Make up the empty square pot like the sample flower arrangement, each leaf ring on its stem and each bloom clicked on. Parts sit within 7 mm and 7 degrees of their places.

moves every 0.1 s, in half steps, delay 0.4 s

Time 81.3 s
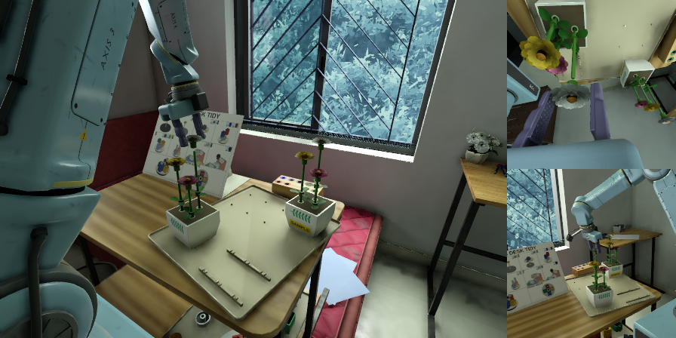C524 R464546400521598493553495585047e464463331

R500510500
R500510500
R500510500
R500510500
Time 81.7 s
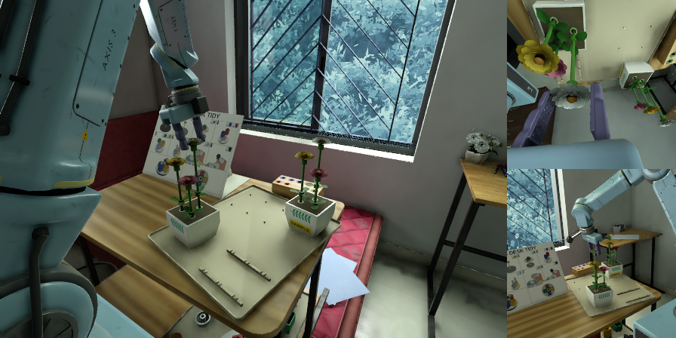C524 R464549400521598494552494585047e464463332

R500508500
R500506500
hold
hold
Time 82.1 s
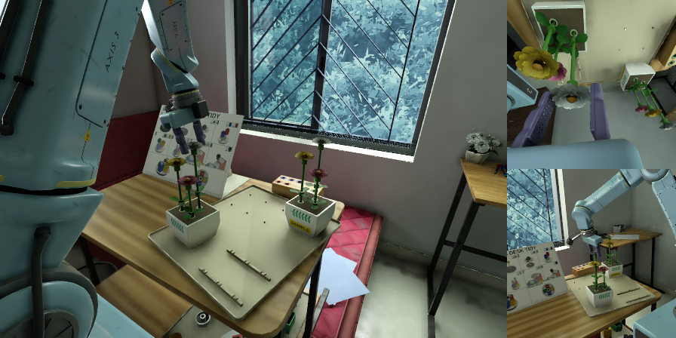C524 R464551400521598494552494585047e464464332

R500500500500500500500
hold
hold
hold
R500500500500500500524
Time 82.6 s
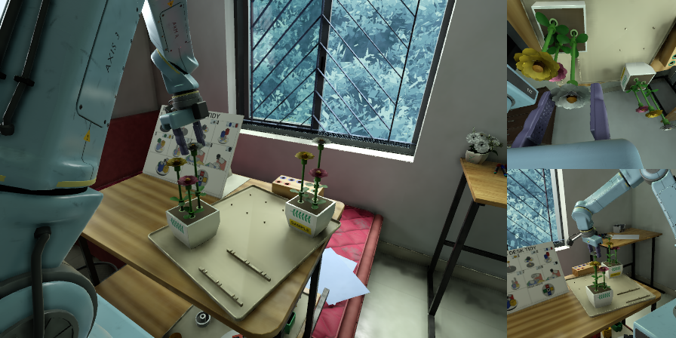C524 R464551400521598493552495585047e464464333

hold
hold
hold
hold
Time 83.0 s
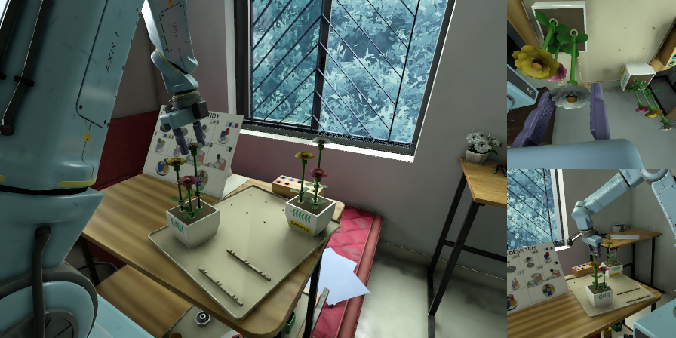C524 R464551400521598493552495585049e464464332

hold
R501500502
R502500504
R502496506
R500484504
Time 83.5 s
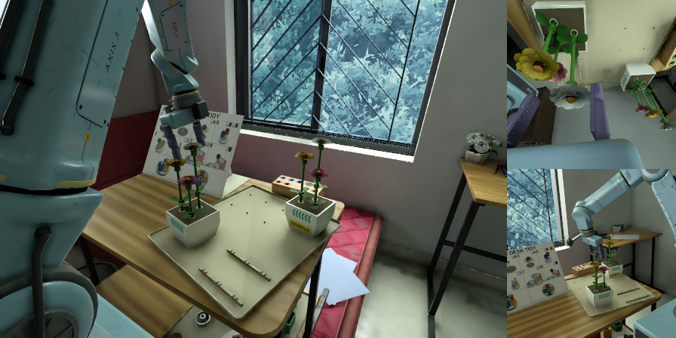C524 R464551400521598493552495585072e464464332

R495472504
R493460503
R491448499
R486430482
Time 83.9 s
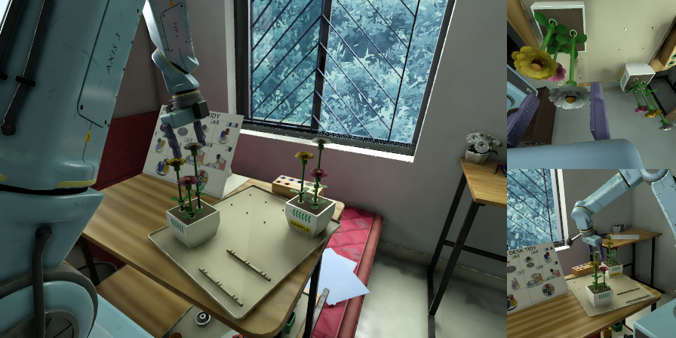C524 R464550401521598493552495585072e464464333

R484422466
R486432456
R489454457
R491478467
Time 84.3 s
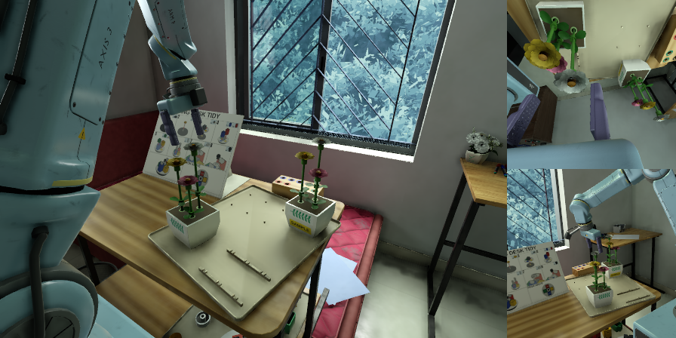C524 R462540401521598493552495585072e461460327

R494494481
R499502492
hold
hold
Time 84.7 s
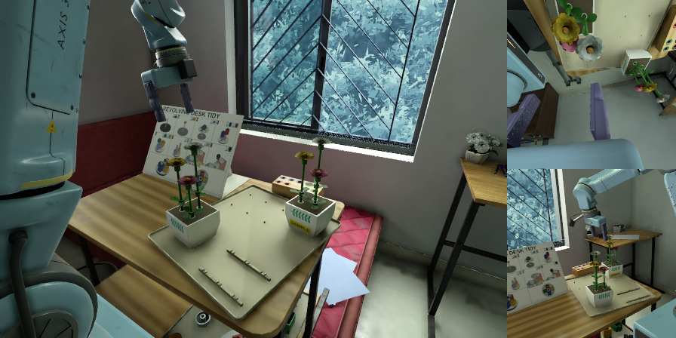C524 R460528393521598493552495585072e456456318

hold
hold
hold
hold
